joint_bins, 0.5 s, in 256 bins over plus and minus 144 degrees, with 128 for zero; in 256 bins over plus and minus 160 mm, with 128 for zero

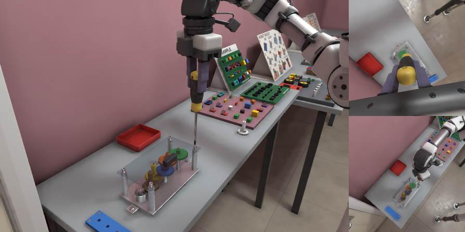R joints 13 113 -69 117 -59 98 25, 472 300 1061, 0 -2 -100, -100 8 0, 31. Torso joints 591. Base. Camera 12 692 1275, 73 -52 -44, -58 -82 1

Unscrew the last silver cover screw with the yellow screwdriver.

129 128 128 128 129 127 183 50 128 128 128 128
